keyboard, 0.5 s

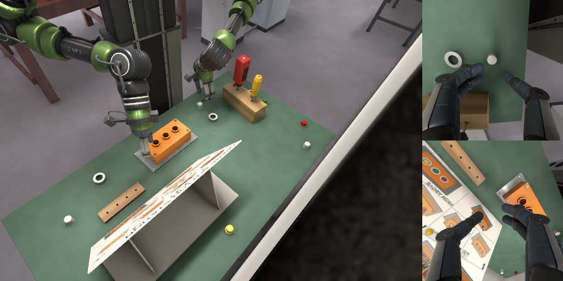R -151 578 414, 0 100 0, -23 0 97, 32, tips 0 -25 146, 12 24 147, -12 24 146. L 5 686 764, 0 100 0, -55 0 83, 31, tips 0 24 145, 12 -24 147, -12 -24 146. Base. Camera 1604, 5 79 61, 100 -6 0

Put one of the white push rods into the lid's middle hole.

R> a4 w1 L> a4 w1 B -2 -1 0.0
